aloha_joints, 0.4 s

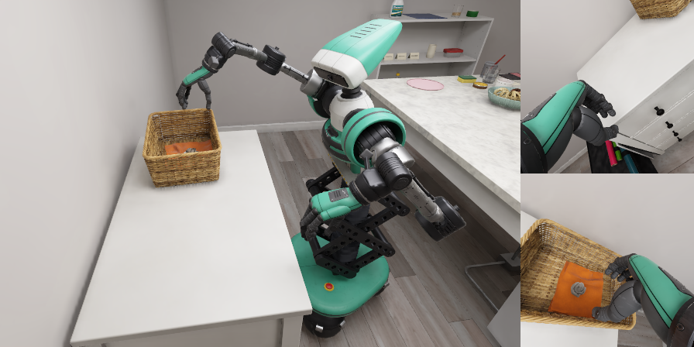R joints 130 11 -88 63 79 -91 61, 624 -11 210, 1 0 -100, 98 -19 0, 67, tips 15 6 125, 21 88 125, 4 88 125, -13 88 122, -27 90 109. L joints -29 59 84 113 93 -91 -14, 344 525 100, 14 -2 -99, -98 16 -14, 17, tips 15 -21 124, 22 -50 125, 4 -57 125, -12 -74 122, -28 -75 109. Torso joints 189. Camera 565 1049 634, -13 -82 -56, -99 15 1
[-0.500, 1.035, 1.468, 1.969, 1.631, -1.589, -0.247, 0.18, 0.015, -0.021, 0.124, 0.022, -0.050, 0.125, 0.004, -0.057, 0.125, -0.012, -0.074, 0.122, -0.028, -0.075, 0.109, 2.262, 0.190, -1.544, 1.097, 1.376, -1.590, 1.065, 0.70, 0.015, 0.006, 0.125, 0.021, 0.088, 0.125, 0.004, 0.088, 0.125, -0.013, 0.088, 0.122, -0.027, 0.090, 0.109, 0.189]

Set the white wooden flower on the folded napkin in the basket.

done
